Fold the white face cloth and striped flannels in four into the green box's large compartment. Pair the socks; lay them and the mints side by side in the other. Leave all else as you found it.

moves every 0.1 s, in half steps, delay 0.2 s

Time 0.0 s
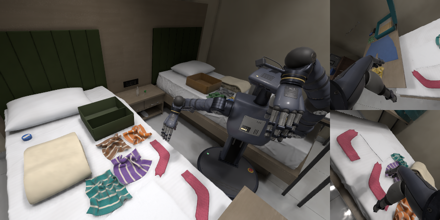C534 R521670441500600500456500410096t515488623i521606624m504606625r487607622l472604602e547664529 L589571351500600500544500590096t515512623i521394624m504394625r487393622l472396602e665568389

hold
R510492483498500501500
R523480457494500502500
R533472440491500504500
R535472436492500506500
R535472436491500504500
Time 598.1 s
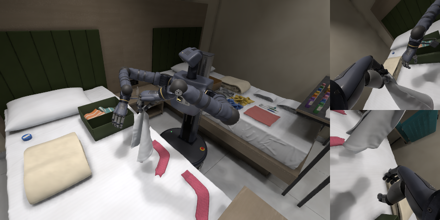C534 R439659446481598489502490401044t515517624i521576626m504576626r488577622l472579609e426613553 L479604414468594507592533478000t517462625i522447626m504451625r487453621l472451609e586603407

R504502468503474500500 L515500518500518497500
R504500468503474500500e503500466 L514498520500516497500
R504500468501474502500e504498468 L514500520499516496500
R503500476501480502500 L512500516499514496500
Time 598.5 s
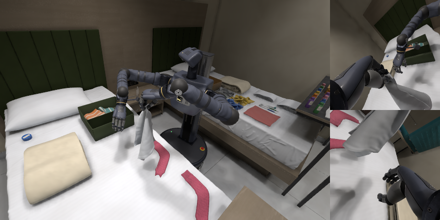C534 R440660440482598488520492402044t515517624i521576626m504576626r488577622l472579609e426614547 L481604418470595510589531468000t517462625i522447626m504451625r487453621l472451609e586603407

R500500486501486502500 L506500513500510497500
R497500490501490502500 L505498511499510498500
R499500491502490499500 L505498511499510498500
R500500490502490499500 L507500510499510498500
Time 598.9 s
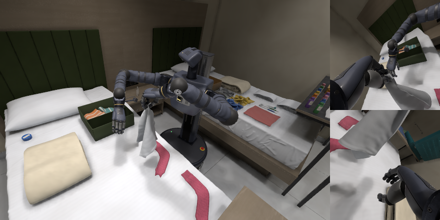C534 R440660434483598487535493406044t515517624i521576626m504576626r488577622l472579609e427614541 L484604421474596513587529459000t517462625i522447626m504451625r487453621l472451609e585604407

R499500491501490502500 L506500508500508500500
R501500494 L503500505500506500500
R500500497500498500500 L502500503
R500500500
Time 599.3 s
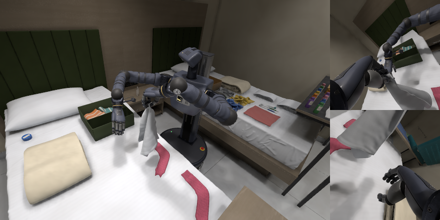C534 R440660432484598487542495409044t515517624i521576626m504576626r488577622l472579609e427615538 L485604423475596514583528453000t517462625i522447626m504451625r487453621l472451609e584604407

hold
hold
hold
hold
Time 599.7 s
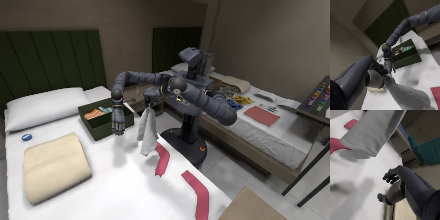C534 R440660432484598486543494410044t515517624i521576626m504576626r488577622l472579609e427615538 L485604424476596514583528452000t517462625i522447626m504451625r487453621l472451609e583604407

hold
hold
hold
hold
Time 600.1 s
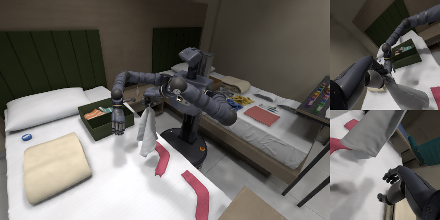C534 R440660432484598486542494410044t515517624i521576626m504576626r488577622l472579609e427615538 L485604424476596514583528452000t517462625i522447626m504451625r487453621l472451609e583604407

hold
hold
hold
hold
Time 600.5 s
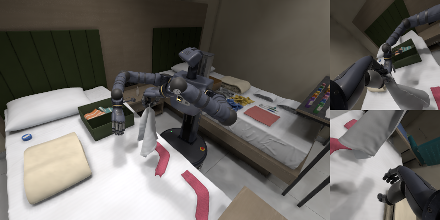C534 R440660432484598486542494410044t515517624i521576626m504576626r488577622l472579609e427615538 L485604424476596514583528452000t517462625i522447626m504451625r487453621l472451609e583604407

hold
hold
hold
hold
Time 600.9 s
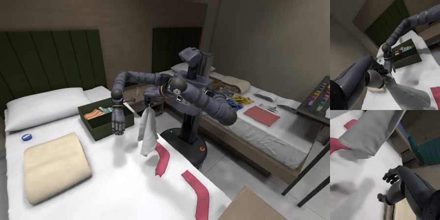C534 R440660432484598486542494410044t515517624i521576626m504576626r488577622l472579609e427615538 L485604424476596514583528452000t517462625i522447626m504451625r487453621l472451609e583604407

hold
hold
hold
hold
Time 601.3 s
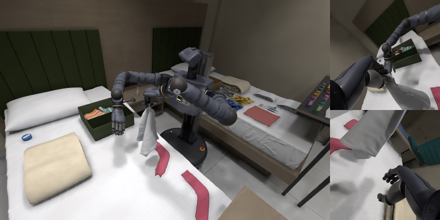C534 R440660432484598486542494410044t515517624i521576626m504576626r488577622l472579609e427615538 L485604424476596514583528452000t517462625i522447626m504451625r487453621l472451609e583604407

hold
hold
hold
hold
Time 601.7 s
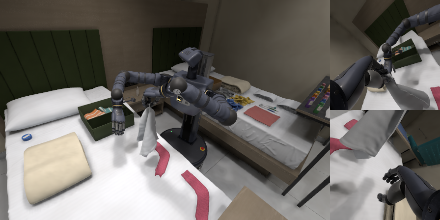C534 R440660432484598486542494410044t515517624i521576626m504576626r488577622l472579609e427615538 L485604424476596514583528452000t517462625i522447626m504451625r487453621l472451609e583604407

hold
hold
hold
hold
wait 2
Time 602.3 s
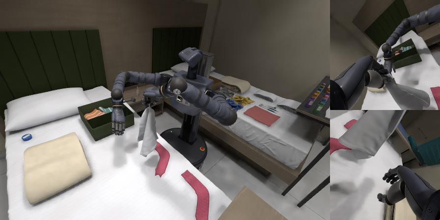C534 R440660432484598486542494410044t515517624i521576626m504576626r488577622l472579609e427615538 L485604424476596514583528452000t517462625i522447626m504451625r487453621l472451609e583604407

hold
hold
hold
hold
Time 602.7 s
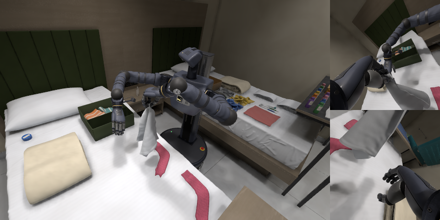C534 R440660432484598486542494410044t515517624i521576626m504576626r488577622l472579609e427615538 L485604424476596514583528452000t517462625i522447626m504451625r487453621l472451609e583604407

hold
hold
hold
hold
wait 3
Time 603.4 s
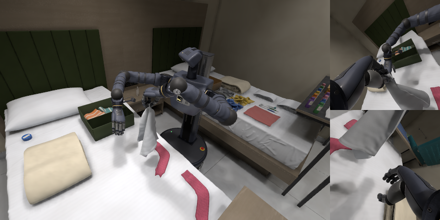C534 R440660432484598486542494410044t515517624i521576626m504576626r488577622l472579609e427615538 L485604424476596514583528452000t517462625i522447626m504451625r487453621l472451609e583604407

hold
hold
hold
hold
hold
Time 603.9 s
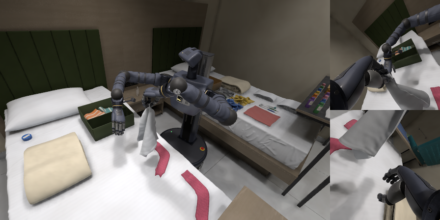C534 R440660432484598486542494410044t515517624i521576626m504576626r488577622l472579609e427615538 L485604424476596514583528452000t517462625i522447626m504451625r487453621l472451609e583604407

hold
hold
hold
hold
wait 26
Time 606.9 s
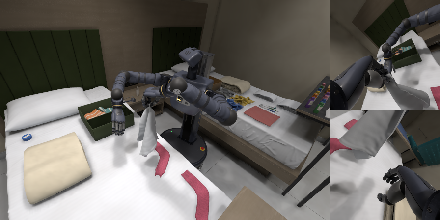C534 R440660432484598486542494410044t515517624i521576626m504576626r488577622l472579609e427615538 L485604424476596514583528452000t517462625i522447626m504451625r487453621l472451609e583604407

hold
hold
hold
hold
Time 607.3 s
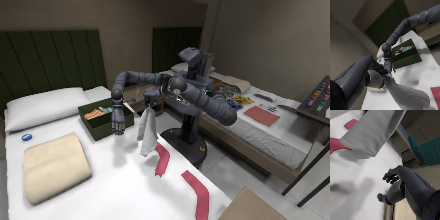C534 R440660432484598486542494410044t515517624i521576626m504576626r488577622l472579609e427615538 L485604424476596514583528452000t517462625i522447626m504451625r487453621l472451609e583604407

hold
hold
hold
hold
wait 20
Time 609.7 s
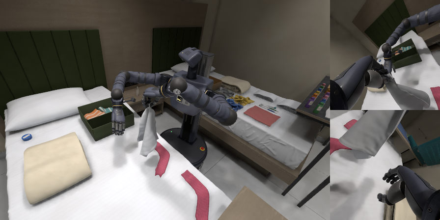C534 R440660432484598486542494410044t515517624i521576626m504576626r488577622l472579609e427615538 L485604424476596514583528452000t517461625i522447626m504451625r487453621l472451609e583604407

hold
hold
hold
hold
hold
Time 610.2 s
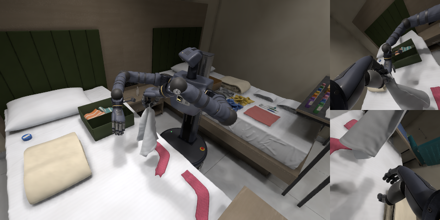C534 R440660432484598486542494410044t515517624i521576626m504576626r488577622l472579609e427615538 L485604424476596514583528452000t517461625i522447626m504451625r487453621l472451609e583604407

hold
hold
hold
hold
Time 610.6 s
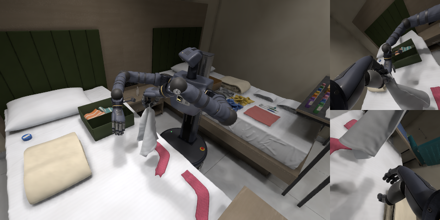C534 R440660432484598486542494410044t515517624i521576626m504576626r488577622l472579609e427615538 L485604424476596514583528452000t517461625i522447626m504451625r487453621l472451609e583604407

hold
hold
hold
hold
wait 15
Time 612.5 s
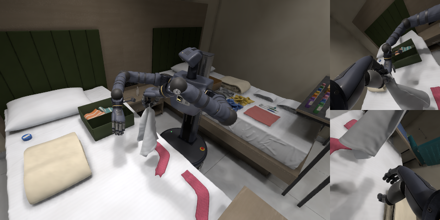C534 R440660432484598486542494410044t515517624i521576626m504576626r488577622l472579609e427615538 L485604424476596514583528452000t517461625i522447626m504451625r487453621l472451609e583604407

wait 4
R502498499
R512498486501496502500
R524500471500490503500
R531502464500488503500
R531500464501488504500
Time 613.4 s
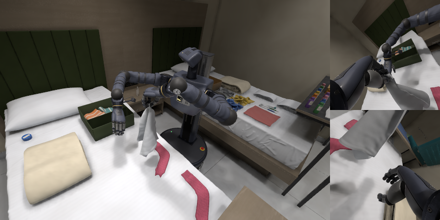C534 R441660431484598486544495410044t515517624i521576626m504576626r488577622l472579609e427615536 L485604424476596514583528452000t517461625i522447626m504451625r487453621l472451609e583604407

R530498466502490503500 L500498500
R530498466501490502500e515492462
R530500466500488503500
R530500466501488504500
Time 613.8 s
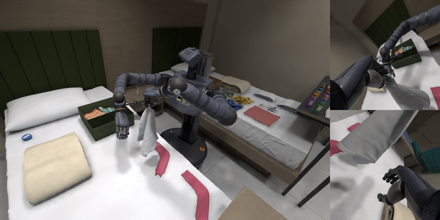C534 R447660423483597486551497414044t515517624i521576626m504576626r488577622l472579609e430615527 L485604424476596514583528452000t517461625i522447626m504451625r487453621l472451609e583604407

R535500470500488503500
R539500472500488503500
R540502474501488504500
R538502478500490503500
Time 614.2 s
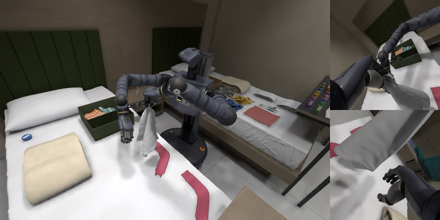C534 R454660416482597485559498419044t515517624i521576626m504576626r488577622l472579609e433615519 L485604423476596514583528452000t517461625i522447626m504451625r487453621l472451609e583605407

R524500485498494501500
hold
hold
hold
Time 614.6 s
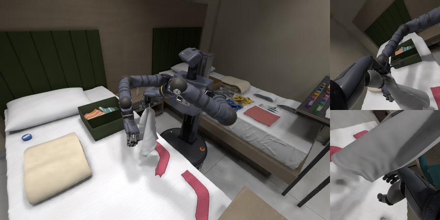C534 R462660411481597483565500424044t515517624i521576626m504576626r488577622l472579609e436615513 L485604423476596514583528452000t517461625i522447626m504451625r487453621l472451609e583605407

R501500502
hold
hold
hold
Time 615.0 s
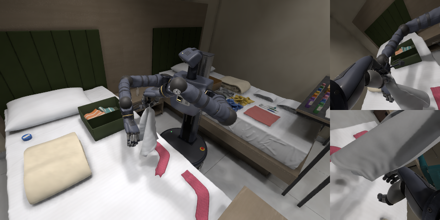C534 R462660411481597483565499424044t515517624i521576626m504576626r488577622l472579609e436615513 L485604423476596514583528452000t517461625i522447626m504451625r487453621l472451609e583605407

hold
hold
hold
hold
hold
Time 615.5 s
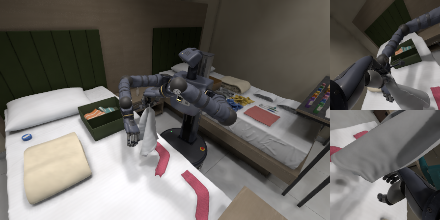C534 R462660411481597483565499424044t515517624i521576626m504576626r488577622l472579609e436615513 L485604423476596514583528452000t517461625i522447626m504451625r487453621l472451609e583605407

hold
hold
hold
R500500500
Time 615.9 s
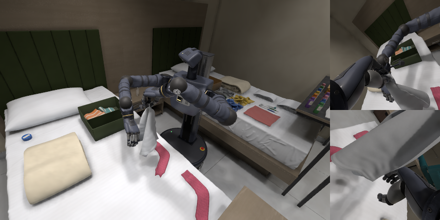C534 R462660411481597483565499424044t515517624i521576626m504576626r488577622l472579609e436615513 L485604423476596514583528452000t517461625i522447626m504451625r487453621l472451609e583605407

hold
hold
hold
hold
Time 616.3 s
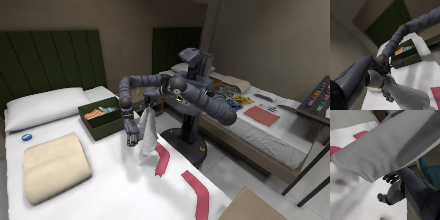C534 R462660411481597483565499424044t515517624i521576626m504576626r488577622l472579609e436615513 L485604423476596514583528452000t517461625i522447626m504451625r487453621l472451609e583605407

hold
hold
hold
hold
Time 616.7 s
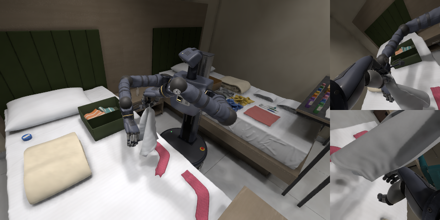C534 R462660411481597483565499424044t515517624i521576626m504576626r488577622l472579609e436615513 L485604423476596514583528452000t517461625i522447626m504451625r487453621l472451609e583605407

hold
hold
hold
hold
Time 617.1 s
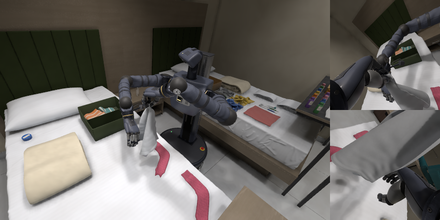C534 R462660411481597483565499424044t515517624i521576626m504576626r488577622l472579609e436615513 L485604423476596514583528452000t517461625i522447626m504451625r487453621l472451609e583605407

hold
hold
hold
hold
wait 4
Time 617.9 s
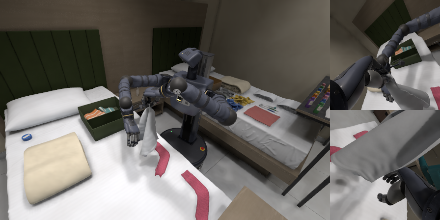C534 R462660411481597483565499424044t515517624i521576626m504576626r488577622l472579609e436615513 L485604423476596514583528452000t517461625i522447626m504451625r487453621l472451609e583605407

hold
hold
hold
hold
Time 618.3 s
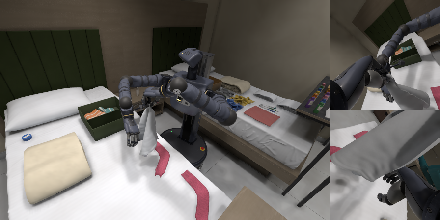C534 R462660411481597483565499424044t515517624i521576626m504576626r488577622l472579609e436615513 L485604423476596514583528452000t517461625i522447626m504451625r487453621l472451609e583605407

hold
hold
hold
hold
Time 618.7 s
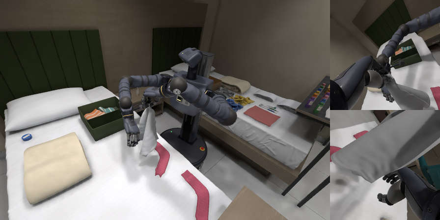C534 R462660411481597483565499424044t515517624i521576626m504576626r488577622l472579609e436615513 L485604423476596514583528452000t517461625i522447626m504451625r487453621l472451609e583605407

hold
hold
hold
hold
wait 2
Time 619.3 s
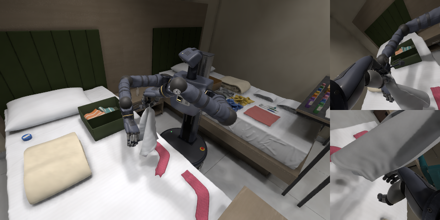C534 R462660411481597483565499424044t515517624i521576626m504576626r488577622l472579609e436615513 L485604423476596514583528452000t517461625i522447626m504451625r487453621l472451609e583605407

hold
hold
hold
hold
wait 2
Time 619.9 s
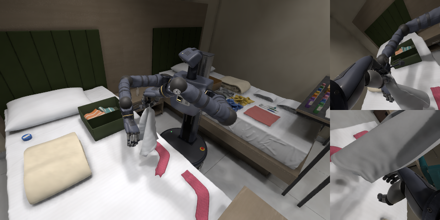C534 R462660411481597483565499424044t515517624i521576626m504576626r488577622l472579609e436615513 L485604423476596514583528452000t517461625i522447626m504451625r487453621l472451609e583605407

hold
hold
hold
hold
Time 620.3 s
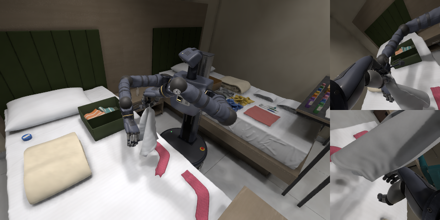C534 R462660411481597483565499424044t515517624i521576626m504576626r488577622l472579609e436615513 L485604423476596514583528452000t517461625i522447626m504451625r487453621l472451609e583605407

hold
hold
hold
hold
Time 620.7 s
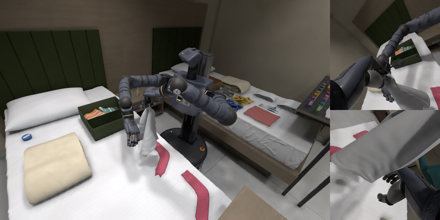C534 R462660411481597483565499424044t515517624i521576626m504576626r488577622l472579609e436615513 L485604423476596514583528452000t517461625i522447626m504451625r487453621l472451609e583605407

hold
hold
hold
hold
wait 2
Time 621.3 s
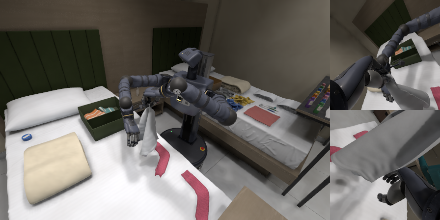C534 R462660411481597483565499424044t515517624i521576626m504576626r488577622l472579609e436615513 L485604423476596514583528452000t517461625i522447626m504451625r487453621l472451609e583605407

hold
hold
hold
hold
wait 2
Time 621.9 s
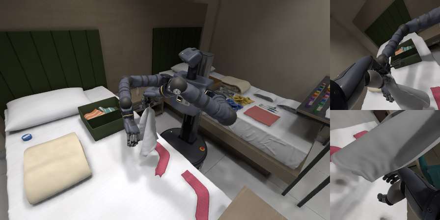C534 R462660411481597483565499424044t515517624i521576626m504576626r488577622l472579609e436615513 L485604423476596514583528452000t517461625i522447626m504451625r487453621l472451609e583605407

hold
hold
hold
hold
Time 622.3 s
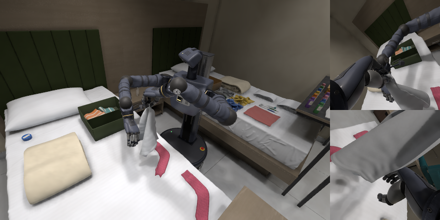C534 R462660411481597483565499424044t515517624i521576626m504576626r488577622l472579609e436615513 L485604423476596514583528452000t517461625i522447626m504451625r487453621l472451609e583605407

hold
hold
hold
hold
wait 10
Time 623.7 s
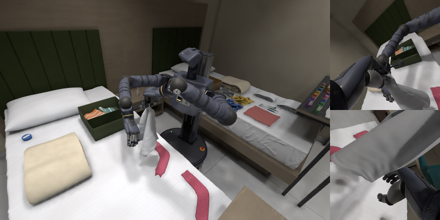C534 R462660411481597483565499424044t515517624i521576626m504576626r488577622l472579609e436615513 L485604423476596514583528452000t517461625i522447626m504451625r487453621l472451609e583605407

hold
hold
hold
hold
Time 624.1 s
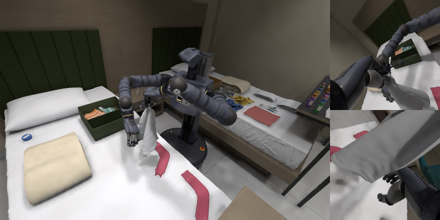C534 R462660411481597483565499424044t515517624i521576626m504576626r488577622l472579609e436615513 L485604423476596514583528452000t517461625i522447626m504451625r487453621l472451609e583605407

hold
R500498503509500491500t500504500i500498500m500499500r500497500l500497500
R500498507516500481500t501514498i500493499m500496499
R500500507518500477500t500506499i500497499m500498499r500497500e508506484
